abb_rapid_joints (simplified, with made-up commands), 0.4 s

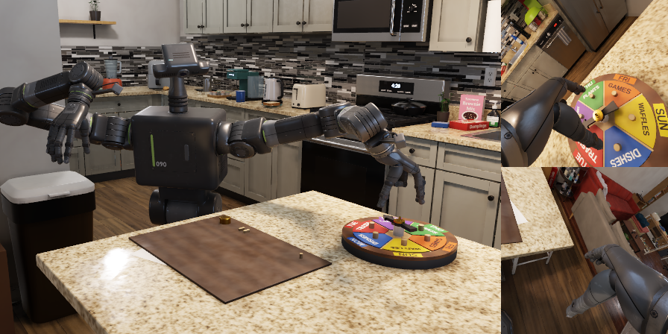R joints 122 48 -76 123 -93 99 -106, 411 -155 193, 0 0 -100, 100 0 0, 96, tips 15 -12 123, 21 106 124, 4 106 125, -13 107 122, -28 104 102. L joints -35 112 42 64 69 -108 104, 387 695 119, 0 0 -100, 54 -84 0, 96, tips 16 12 123, 23 -102 125, 6 -106 125, -10 -41 66, -21 -39 60. Torso joints 225. Base. Camera 1620 566 484, -95 -19 -23, -20 98 1
T_ROB_R: MoveAbsJ [121.7,47.8,-76.2,122.6,-93.5,98.7,-106.4], v10, fine, tool0;
T_ROB_R: g_MoveTo 96.0;
T_ROB_R: Set_thumb [14.9,-12.0,123.1];
T_ROB_R: Set_index [21.1,105.6,124.2];
T_ROB_R: Set_middle [3.9,106.3,125.3];
T_ROB_R: Set_ring [-12.6,106.7,121.6];
T_ROB_R: Set_little [-28.1,104.4,102.2];
T_ROB_L: MoveAbsJ [-34.9,111.6,42.3,64.0,68.9,-108.3,104.0], v10, fine, tool0;
T_ROB_L: g_MoveTo 96.0;
T_ROB_L: Set_thumb [15.5,11.7,123.1];
T_ROB_L: Set_index [23.4,-102.2,125.4];
T_ROB_L: Set_middle [6.0,-106.0,125.4];
T_ROB_L: Set_ring [-10.1,-40.7,66.0];
T_ROB_L: Set_little [-21.2,-39.2,59.9];
Set_torso [225.3];
Set_base [0.0,0.0,0.0];

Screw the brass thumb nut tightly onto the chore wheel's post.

T_ROB_L: MoveAbsJ [-33.1,111.3,42.3,66.0,68.5,-109.9,104.1], v20, fine, tool0;
T_ROB_L: g_MoveTo 83.4;
T_ROB_L: Set_thumb [15.0,-2.0,124.4];
T_ROB_L: Set_index [23.4,-95.3,125.5];
T_ROB_L: Set_middle [6.0,-97.3,125.3];
T_ROB_L: Set_ring [-10.2,-40.8,66.2];
T_ROB_L: Set_little [-21.5,-39.3,59.1];
